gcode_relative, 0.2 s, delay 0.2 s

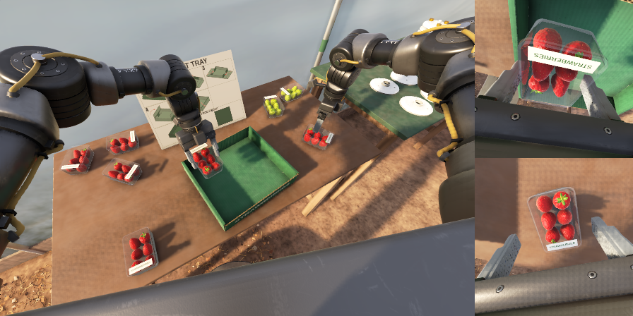R 615 -443 116, 0 0 -100, 74 -68 0, 98. L 511 26 123, -36 -17 -92, 42 -91 0, 78. Base. Camera 121 -13 659, 57 -10 -82, -18 -98 0

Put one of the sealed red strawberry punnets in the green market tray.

T1 G91 G1 X-1.8 Y-4.5 Z-28.2
T2 G91 G1 X0.2 Y-0.4 Z-28.8 A0.0 B0.0 C0.0 S75.5
